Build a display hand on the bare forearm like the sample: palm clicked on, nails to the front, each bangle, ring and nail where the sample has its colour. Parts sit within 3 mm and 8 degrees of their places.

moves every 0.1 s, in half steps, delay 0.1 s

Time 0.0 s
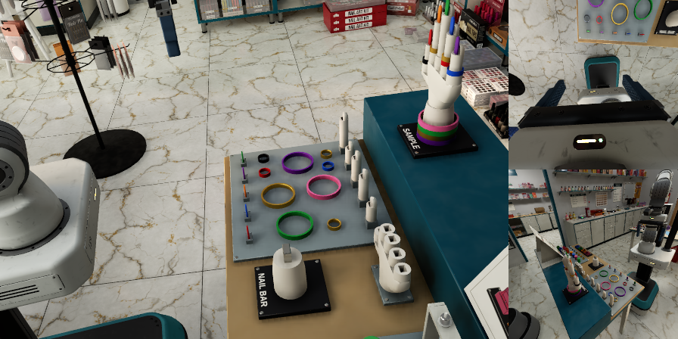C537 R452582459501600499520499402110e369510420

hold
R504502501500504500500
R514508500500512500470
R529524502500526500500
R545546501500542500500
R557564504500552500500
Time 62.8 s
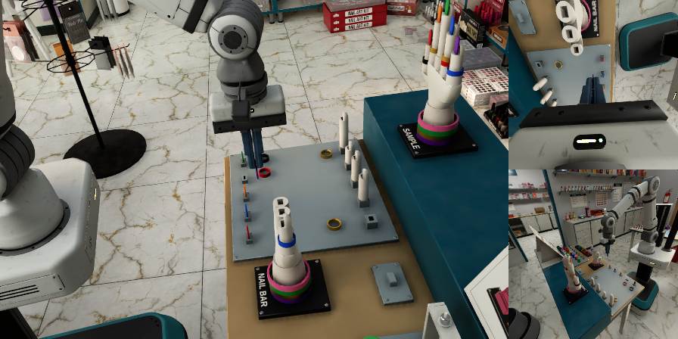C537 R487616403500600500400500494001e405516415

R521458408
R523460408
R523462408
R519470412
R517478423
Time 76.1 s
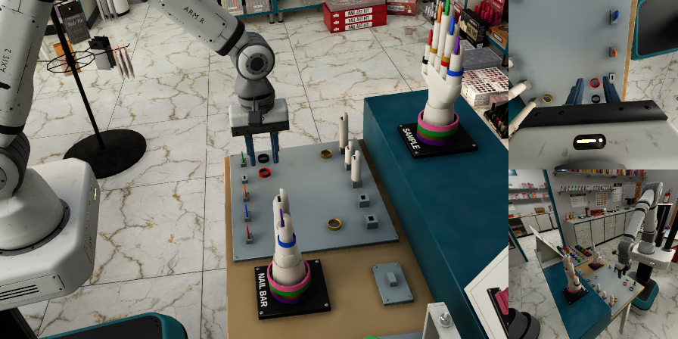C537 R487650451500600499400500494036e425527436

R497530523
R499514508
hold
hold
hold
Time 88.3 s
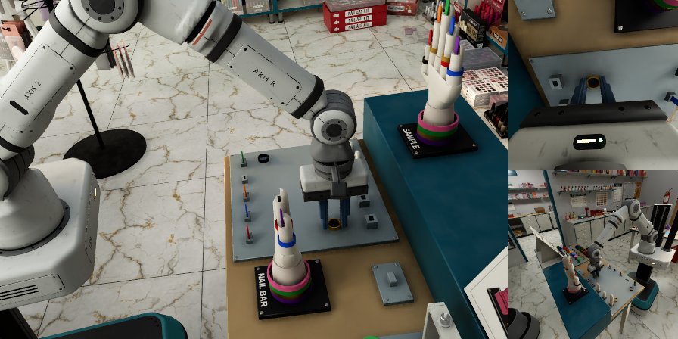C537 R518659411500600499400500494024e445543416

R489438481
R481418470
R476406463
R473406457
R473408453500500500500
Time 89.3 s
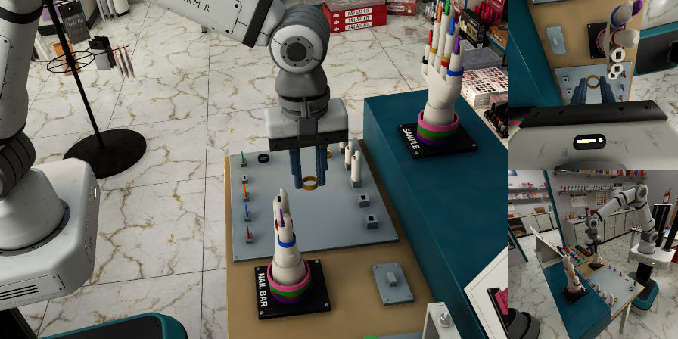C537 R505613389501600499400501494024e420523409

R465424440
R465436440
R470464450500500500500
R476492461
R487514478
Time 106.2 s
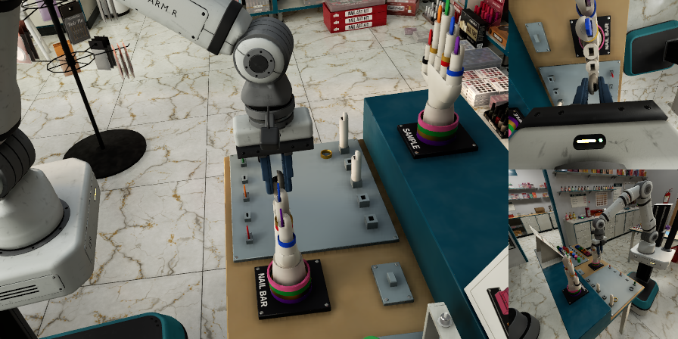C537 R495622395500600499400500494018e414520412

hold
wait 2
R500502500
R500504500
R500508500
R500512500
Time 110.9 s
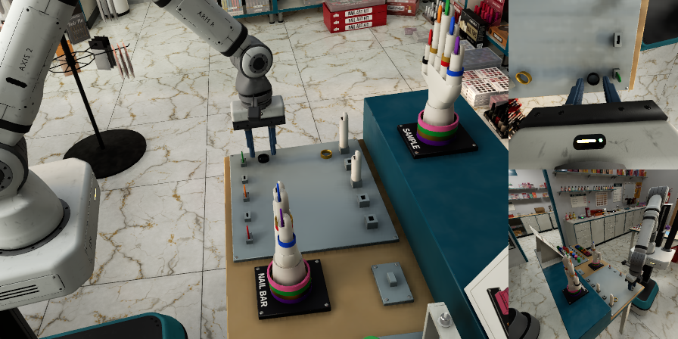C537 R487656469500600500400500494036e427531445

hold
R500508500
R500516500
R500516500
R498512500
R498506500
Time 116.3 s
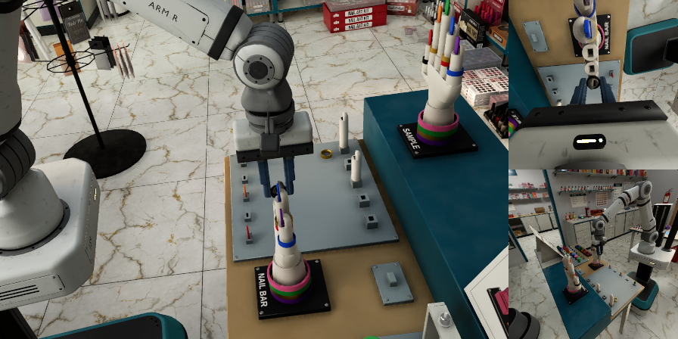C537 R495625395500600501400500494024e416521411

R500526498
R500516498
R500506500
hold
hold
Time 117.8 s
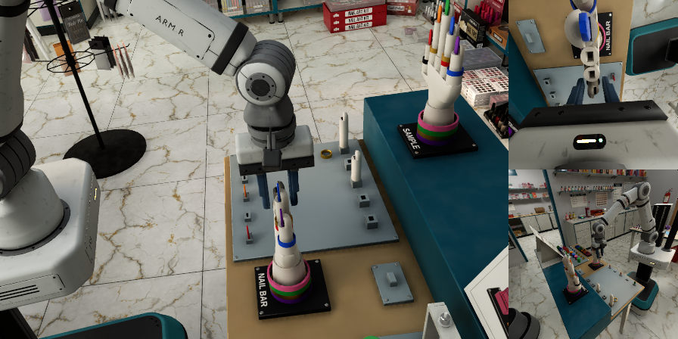C537 R495626395500600502400500494033e416521411

R483422511500500500482
R471432521
R460460528498500500500
R454508533
R453548535498500500500
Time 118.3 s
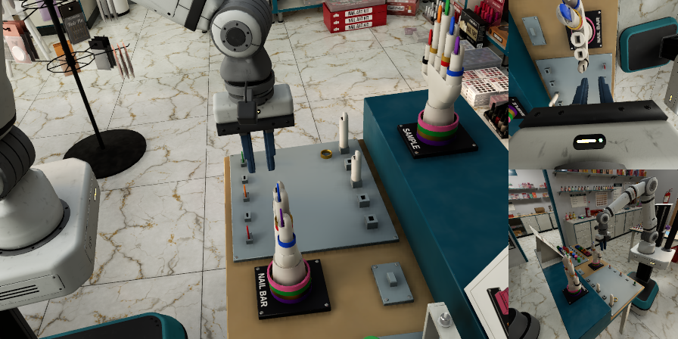C537 R486614401500600500400500494015e404516415

R460578528
R471592521
R480602513
R485602510498500500500
R491594507
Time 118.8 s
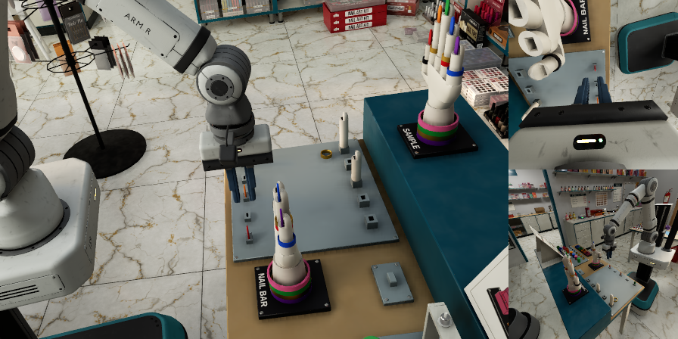C537 R479639406500600499400500494015e411518415

R494584503
R498560500
R500536500
R500514500
hold
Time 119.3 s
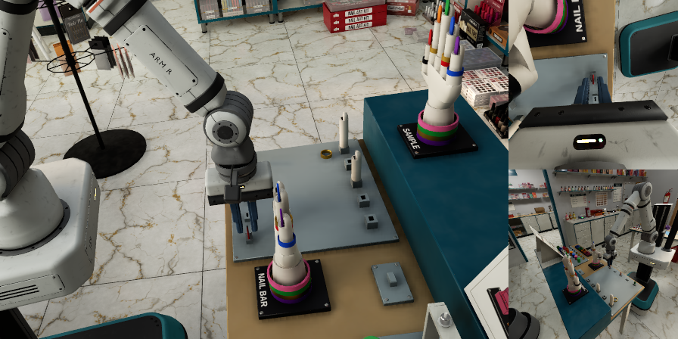C537 R478654407500600499400500494015e420523415

R500500500
hold
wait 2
R500500500500500500485
R502500502
hold
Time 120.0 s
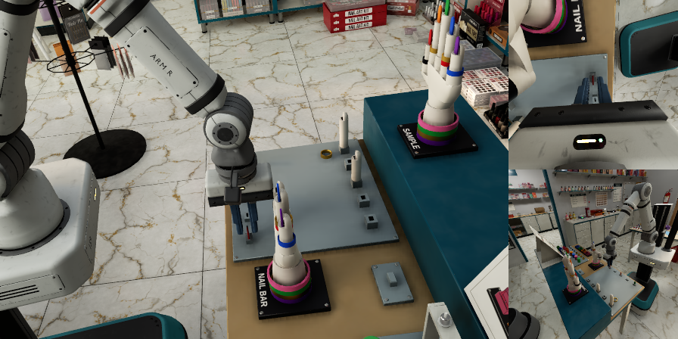C537 R478654407500600499400500494008e420523415

hold
hold
hold
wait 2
R500484500
R500464500
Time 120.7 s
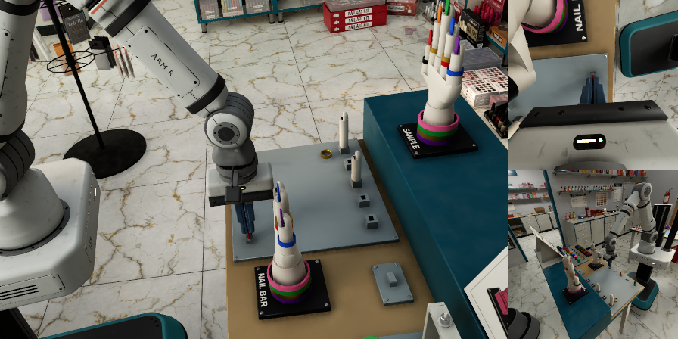C537 R478653407500600499400500494001e420523415

R505436495
R513414490
R520402483
R527400478
R536402472
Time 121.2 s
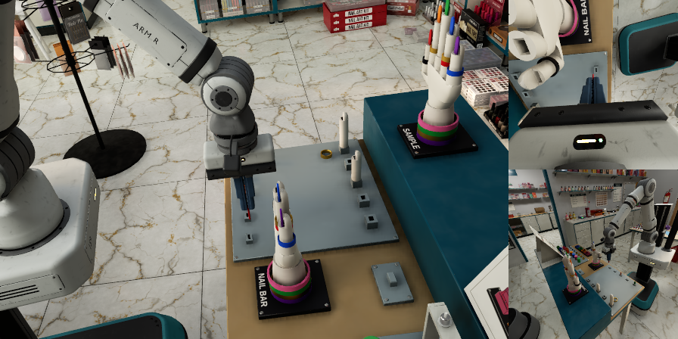C537 R482633404500600499400500494001e408517415

R540408470
R542418470
R540432470
R531460475
R520486485
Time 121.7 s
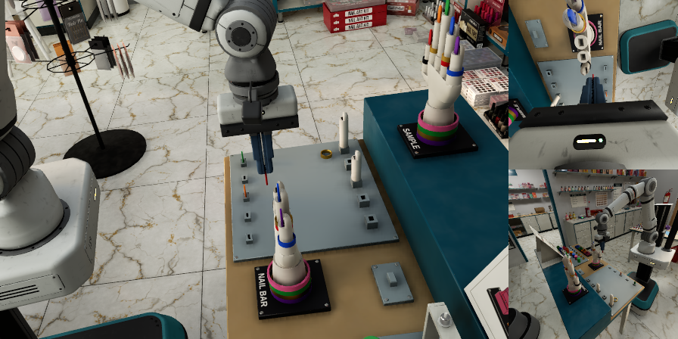C537 R492611396500600499400500494001e408517413

R511498492
hold
hold
hold
hold
R500508500502500500500
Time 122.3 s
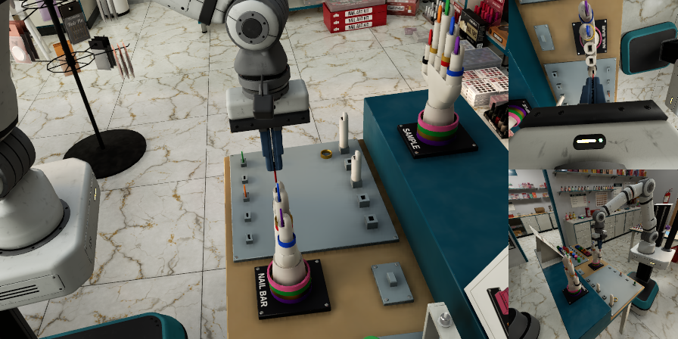C537 R494610395500600499400500494001e410518413

R500514500
R500520500
R498520500
R500516500
R500512500
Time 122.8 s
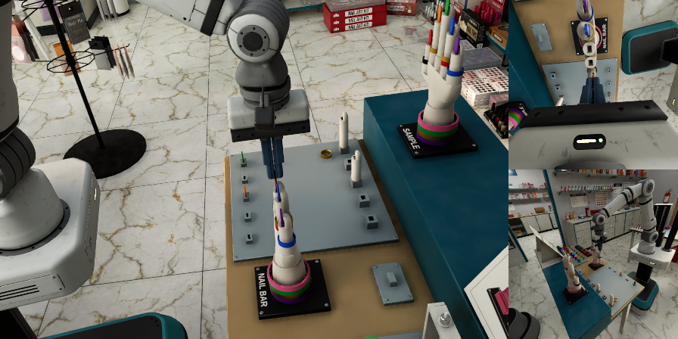C537 R494615395500600500400500494001e411519412

R500512500
R500512500
R500508500
hold
hold
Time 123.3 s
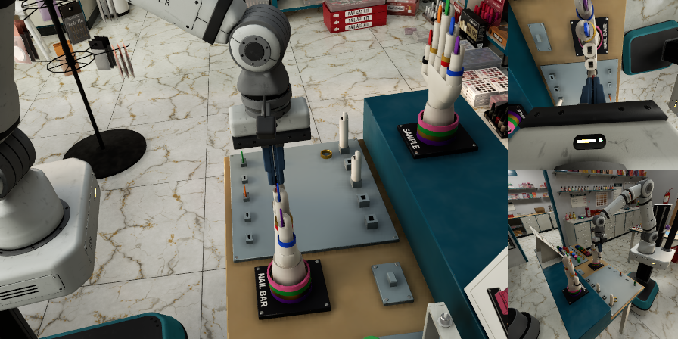C537 R494617395500600500400500494001e412519412

R500500500500500500512
hold
hold
hold
hold
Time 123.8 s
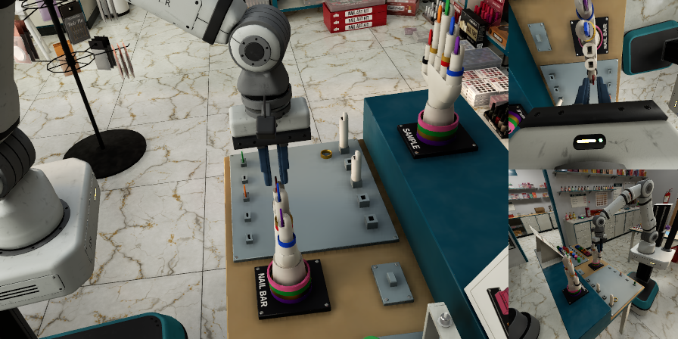C537 R494617395500600500400500494013e412519412

hold
hold
hold
R500498500
R503484504
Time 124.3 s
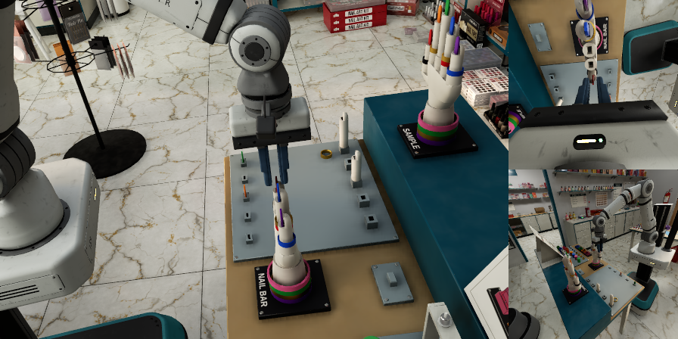C537 R494617395500600500400500494013e412519412

R508472511500500500519
R527472530
R546482552
R561502570
R566522577
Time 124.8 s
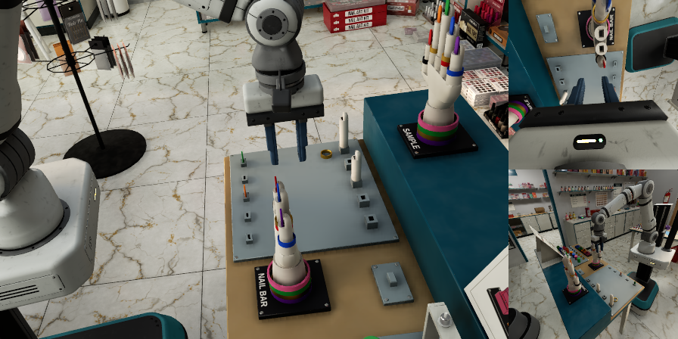C537 R503612405500600500400500494032e417521415

R568536577
R566544575
R563548574
R561550572
R559556570
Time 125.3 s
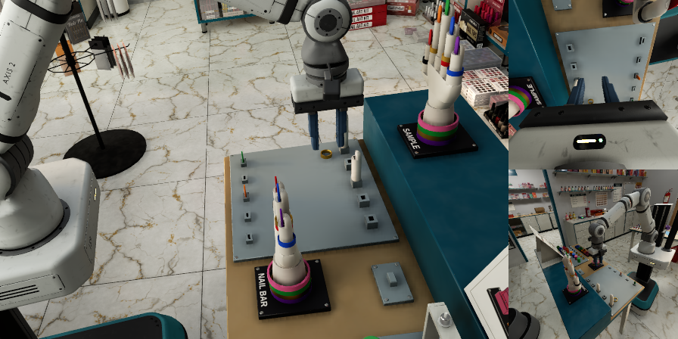C537 R521624425500600500400500494032e434533423

R559560568
R553560561
R544560550
R525558531
R510556513
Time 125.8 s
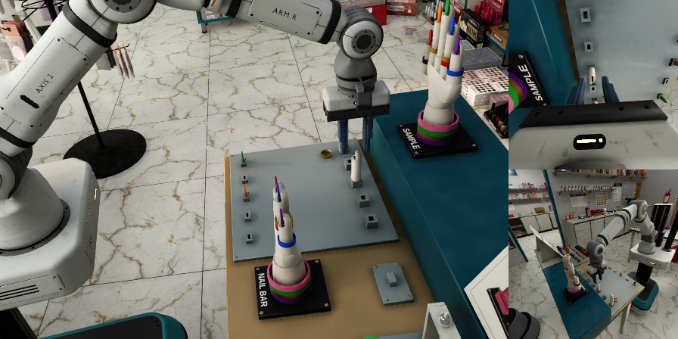C537 R534640440500600500400500494032e448547430

R503544504
R502532500
R500516500
hold
R498498500
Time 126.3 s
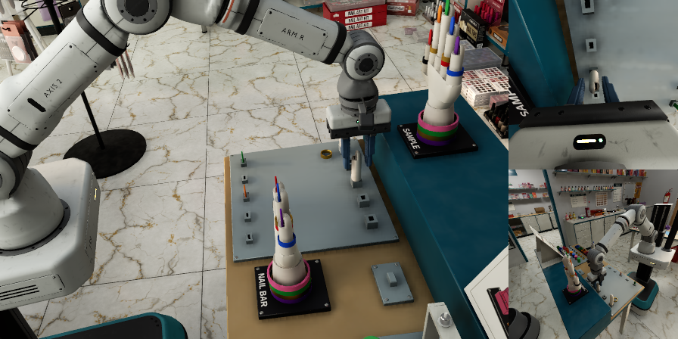C537 R534648440500600500400500494032e450551430

hold
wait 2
R498500498500500500480
R498502498500502500500
hold
hold
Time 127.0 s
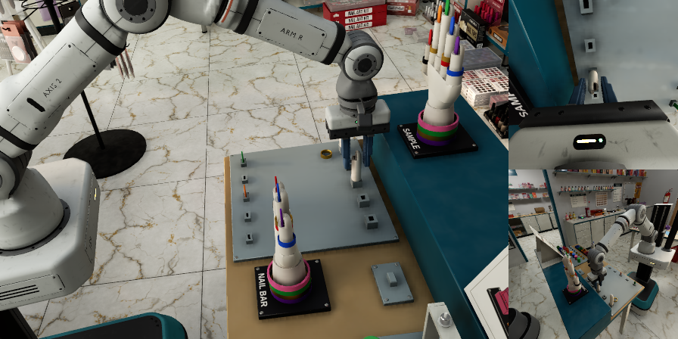C537 R534648440500600500400500495019e450550430

hold
hold
hold
R500484498498500500494
R500468498
R495456497
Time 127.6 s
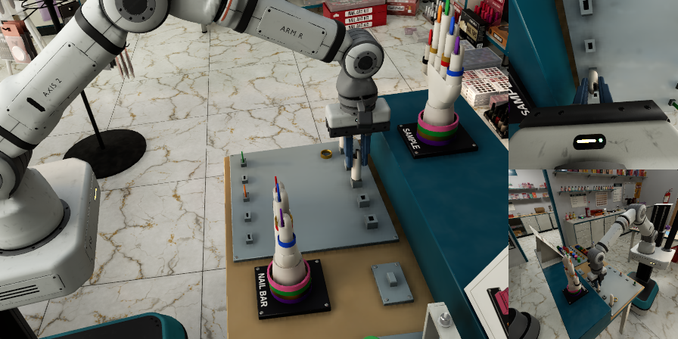C537 R534645440500600499400500495018e449549430

R490450489
R479442471
R466436450
R456432438502500500500
R452434434
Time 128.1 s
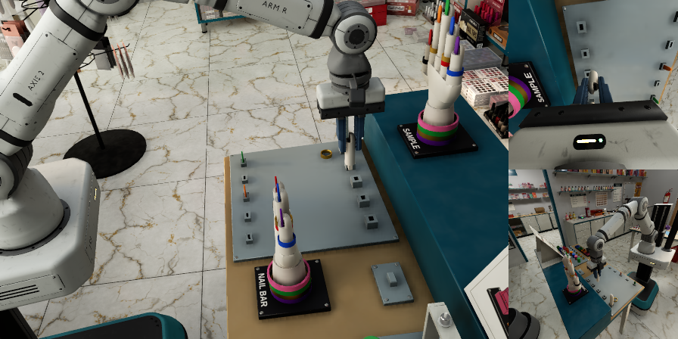C537 R527629430501600500400500495018e440538425

R450436433
R449438431
R447440431
R447444429
R447446427
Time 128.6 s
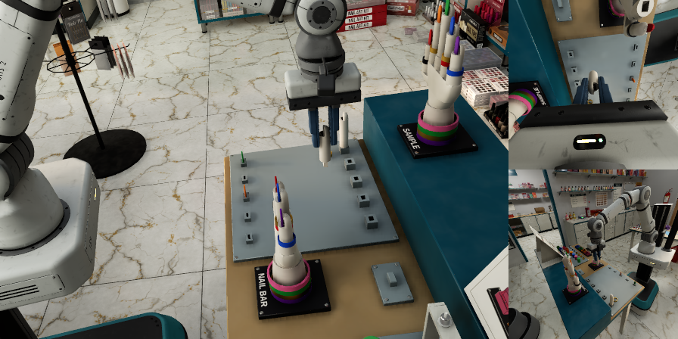C537 R513613412501600500400501495018e425526417

R446450425
R444458423
R444468423500498500500
R452492432
R462514447
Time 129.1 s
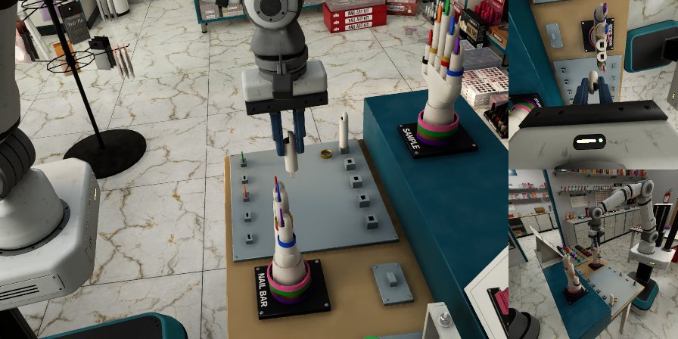C537 R498604392501600500400501494018e411519411

R479526471
R492526487
R498516498
hold
hold
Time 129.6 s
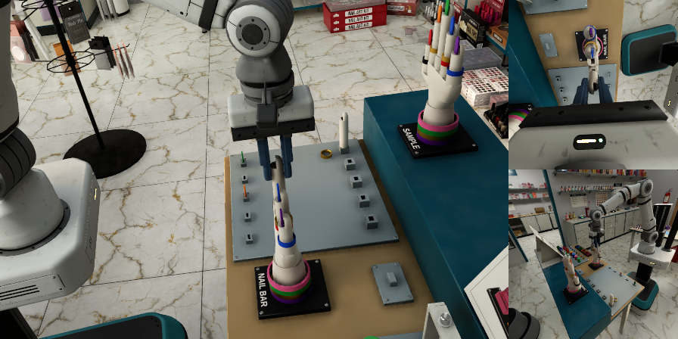C537 R495609388500600500400500494018e411519410

hold
hold
R502502500
R502506498
R500510498
R500512500498500500500
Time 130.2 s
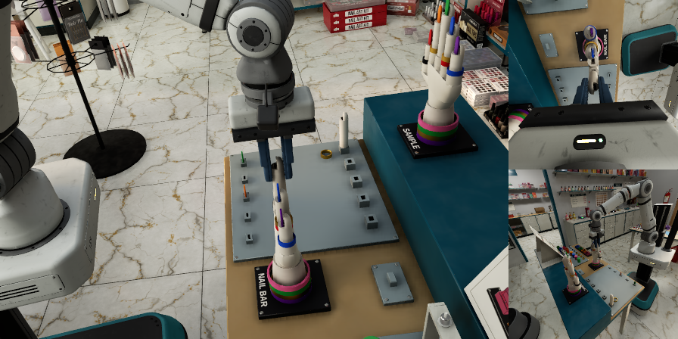C537 R495610388500600500400500494018e411519410

R500514500
R500516500
R502518498
R500512500500500500500
hold
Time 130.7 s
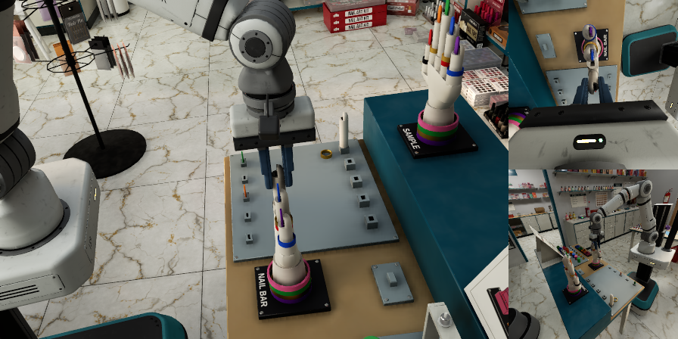C537 R495614388500600500400500494018e413520410

hold
hold
R500502498500500500511
hold
hold
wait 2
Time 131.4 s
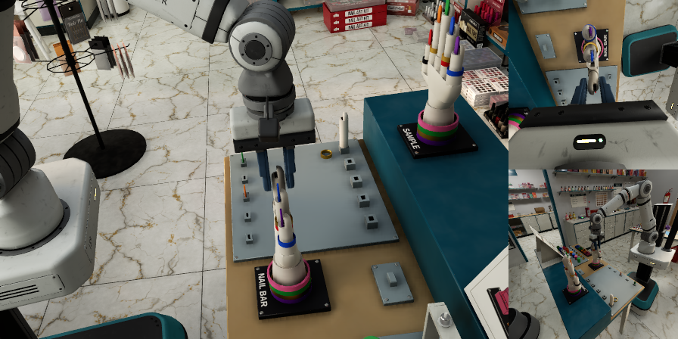C537 R495614388500600500400500494029e413520410

R500498502
hold
hold
hold
R500484500
R503466504500502500507
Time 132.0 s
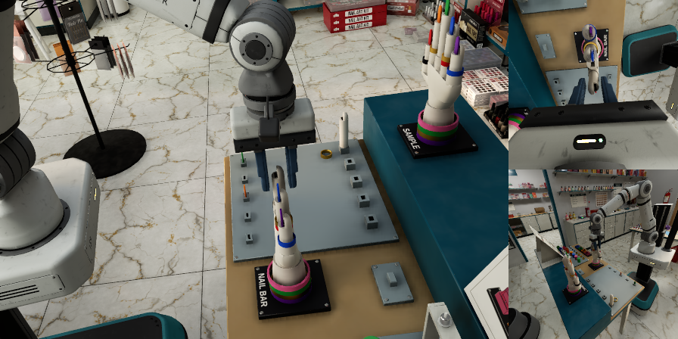C537 R495614388500600499400500494029e412519410

R507450521502506500500
R515450544504512499500
R523472571504520499500
R530502593506526497500
R533526600506528497500
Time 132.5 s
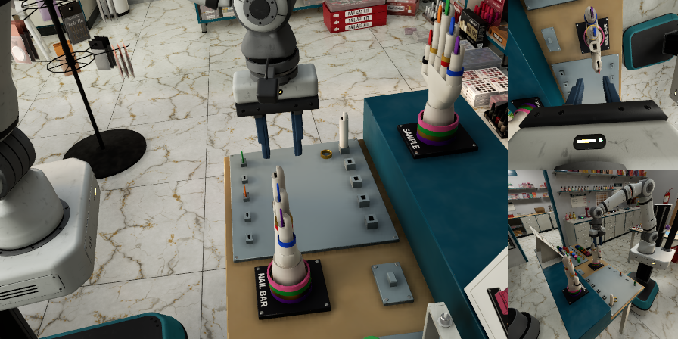C537 R499604399501600502400501506036e412519414

R531538599506528499500
R530546597506528499500
R530552595506526497500
R530556593508526497500
R529558589508526497500
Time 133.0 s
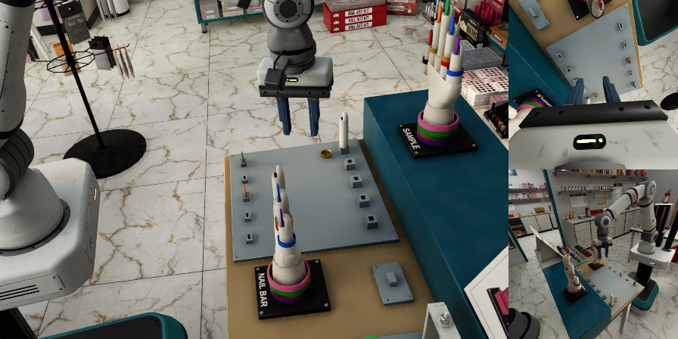C537 R508616426504600506405502531036e421523422

R529562587506524497500
R527564585506524497500
R526568583506524497500
R526570581506522497500
R526572579506522497500
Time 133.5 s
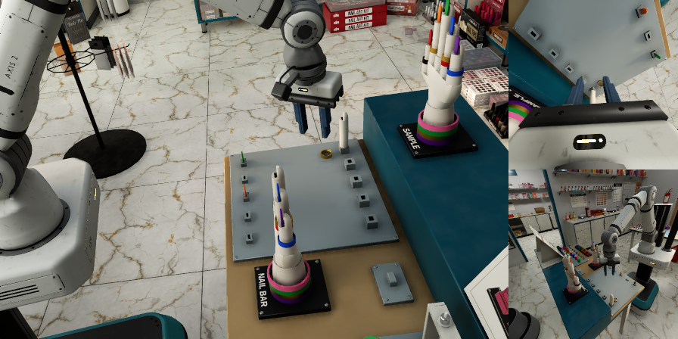C537 R516633449508599510415502552036e432532432

R525574573506522497500
R522574564504518497500
R516572552504514497500
R511554533502510500500
R504534516
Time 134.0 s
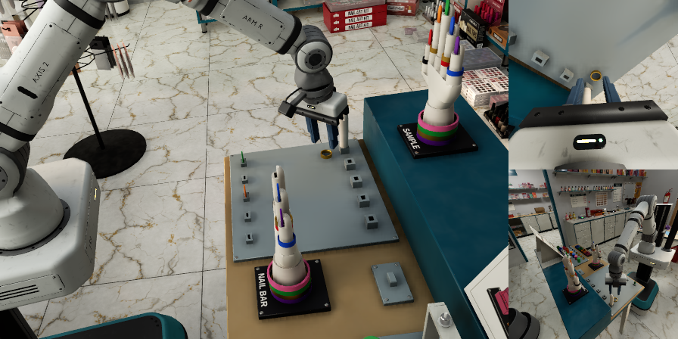C537 R522653466511599512425501566036e442543440

R501516504
R500504500502500498500
hold
hold
hold
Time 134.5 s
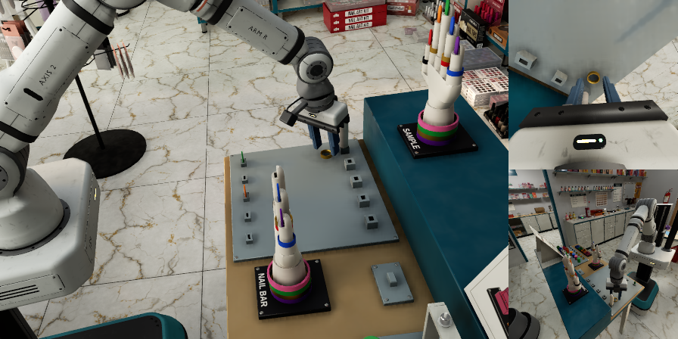C537 R522656467512599512425501567036e443544441

R500508498
R500514498
R500516498
R498512500
R498508500
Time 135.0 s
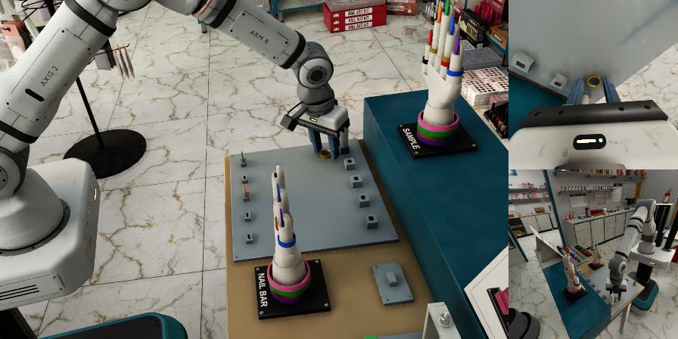C537 R522659467512599512425501566036e444545441

hold
hold
hold
hold
R500498500500500500485
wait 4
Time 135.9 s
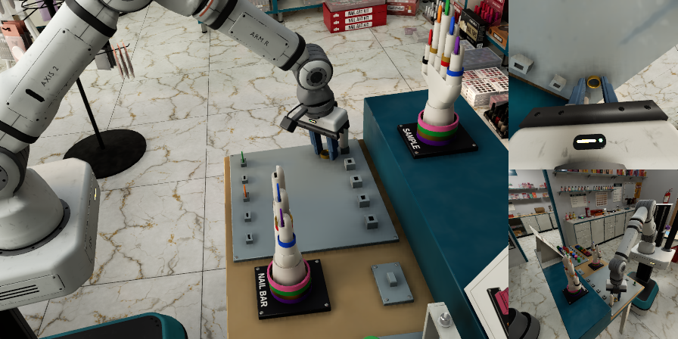C537 R522659467512599512425501566025e444545441

hold
R500500500500500500495
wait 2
R499484496
R497466490500498500500
R490442473500492500500
R485426456500486502500
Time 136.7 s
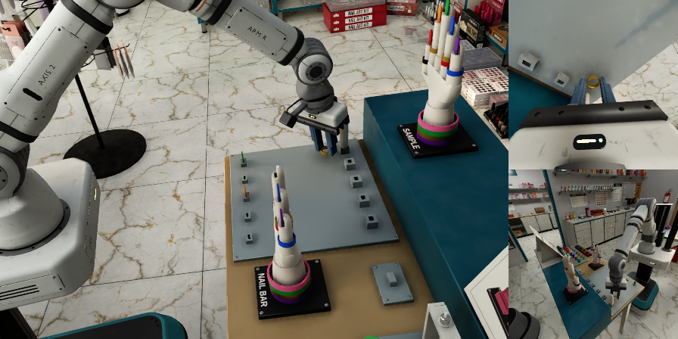C537 R521653464512599513424501565025e441541439

R481420440500484502500
R478424433500482500500
R475426427500478500500
R474430423500478500500
R474434421500478500500
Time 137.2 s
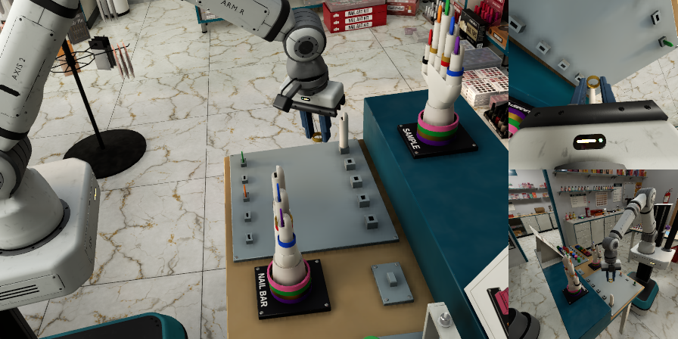C537 R515632446509598515413501550025e429529428

R474436421498478502500
R474438419498476502500
R474440417500476500500
R471442413500476500500
R471444413500476500500
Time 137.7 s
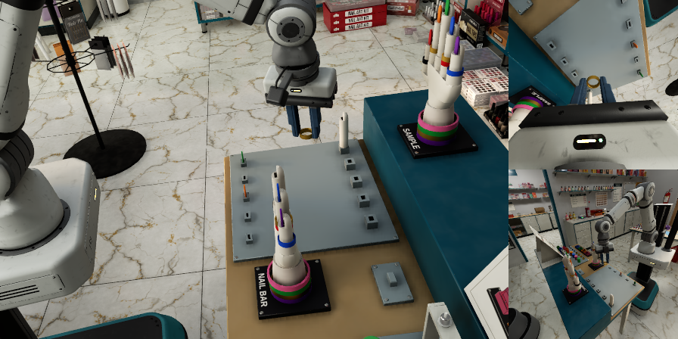C537 R507616424505599516404500529025e419522418

R473448413500474500500
R473450411498474500500
R470454407498474500500
R470460407500474500500
R471472413500476502500
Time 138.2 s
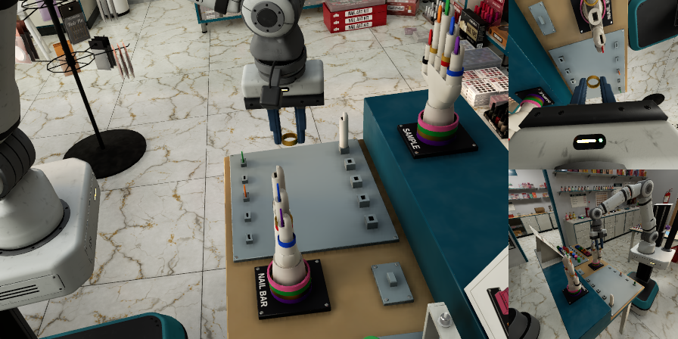C537 R499603399502599517400501506025e412519410

R475486425498480502500
R484504450498486500500
R492514475
R497514492500498500500
hold
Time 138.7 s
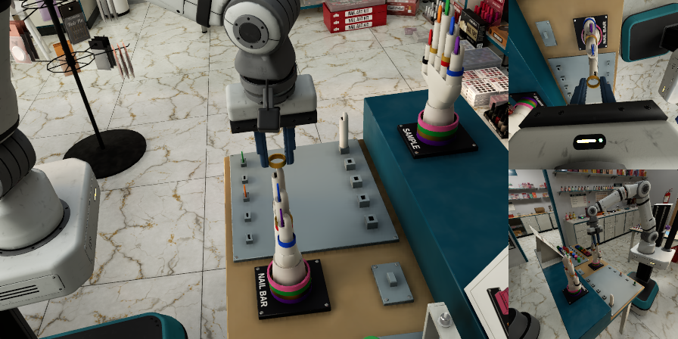C537 R495603388499599517400500495025e412520407

hold
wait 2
R500506500
R498512498500498500500
R498520498
R500526500
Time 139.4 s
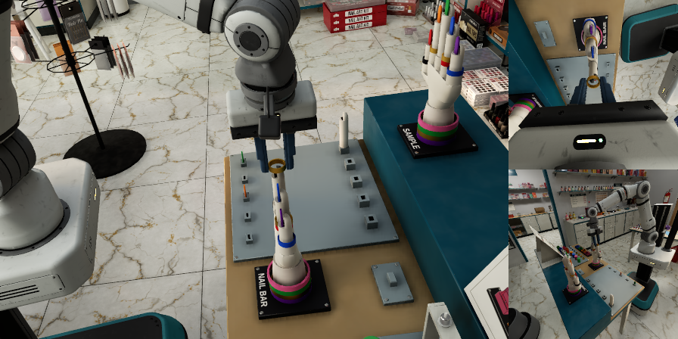C537 R495606388499599517400500494025e412520406

R502534500
R500542500
R500550500
R500550500
R500540500
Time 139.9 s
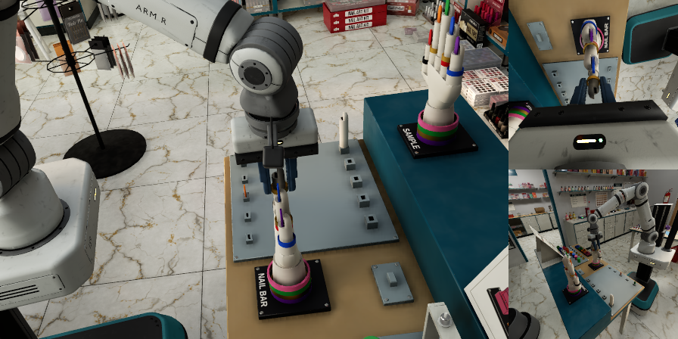C537 R495618388499599517400500494025e416522405

R500526500
R500512498
R500504500
hold
hold
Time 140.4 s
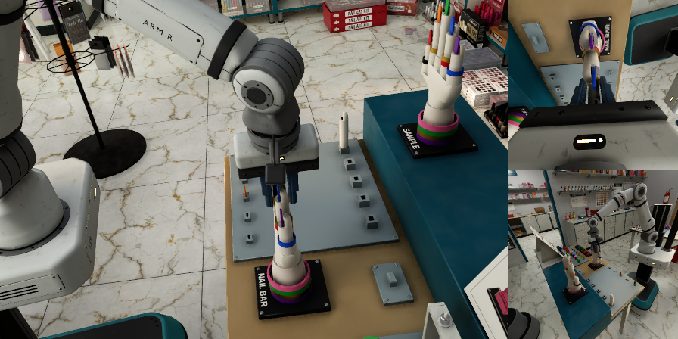C537 R495621387499599517400500494025e417523405

hold
hold
hold
hold
hold
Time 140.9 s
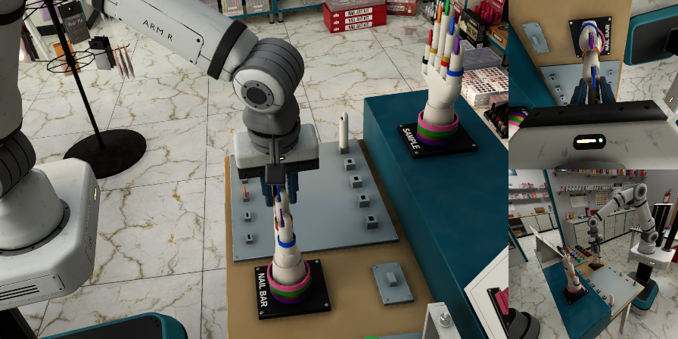C537 R495621387499599517400500494025e417523405

hold
hold
R500502500500500500510
R500502500500500500508
hold
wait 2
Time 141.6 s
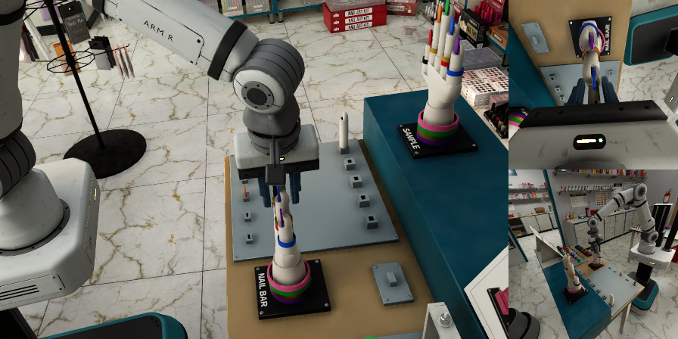C537 R495621388499599517400500494033e417523405

hold
R500482500
R498460502
R497432507
R494412515498500500482
R487418532496500501500
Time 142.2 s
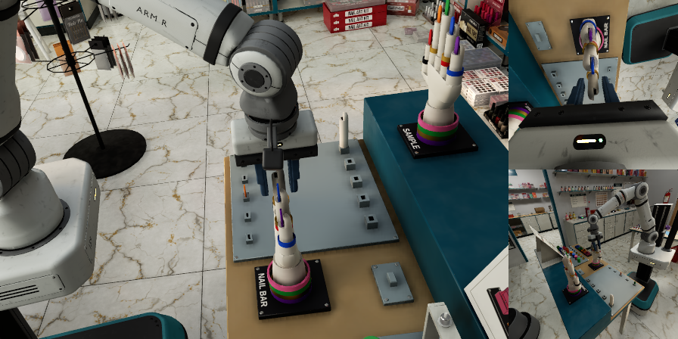C537 R495611388499599517400500494033e412520407

R481440551494500499500
R474484569494500499500
R471524579492500499500
R469554579492500501500
R471570575494500501500
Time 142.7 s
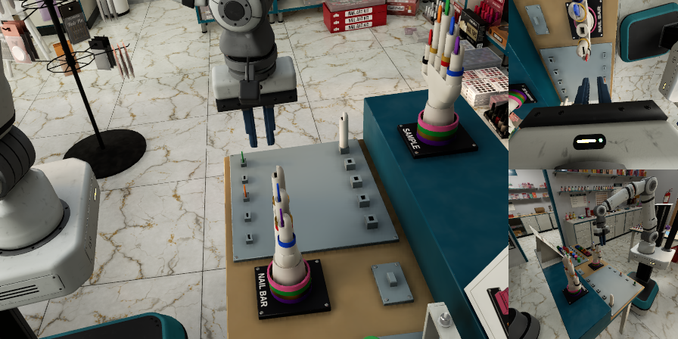C537 R489605405500599510400500494015e403515415

R474580569494500499500
R475584566494500499500
R475586562494500501500
R476588558494500501500
R478590556494500499500
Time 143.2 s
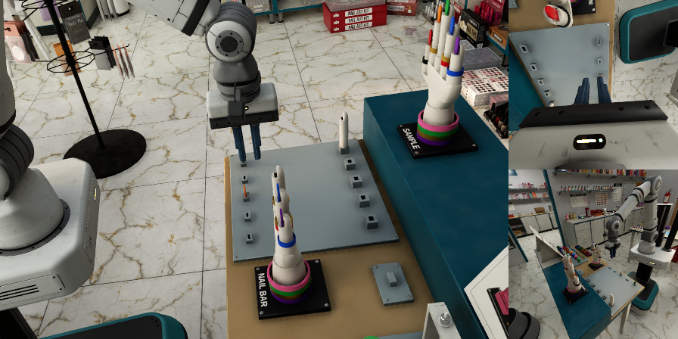C537 R482627423499600504400500494015e407517421

R480590554496500499500
R480586545496500499500
R485578537
R490558526498500500500
R494536515
